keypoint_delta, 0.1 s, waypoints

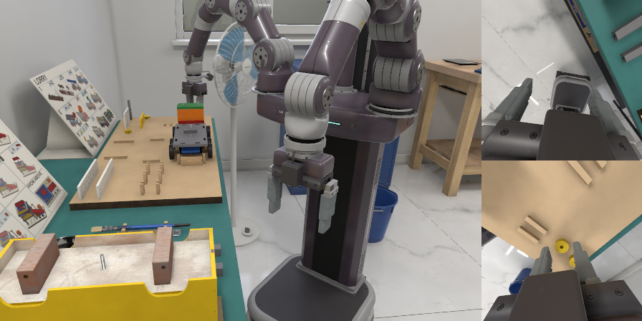R -187 424 1501, 0 100 0, -85 0 52, 38. L 110 359 583, 0 100 0, -79 0 62, 94. Base. Camera 483, 0 40 92, 100 -1 0

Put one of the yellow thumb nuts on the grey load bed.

R500517499500500501501499502 L500500499499501501499501501 B500500500
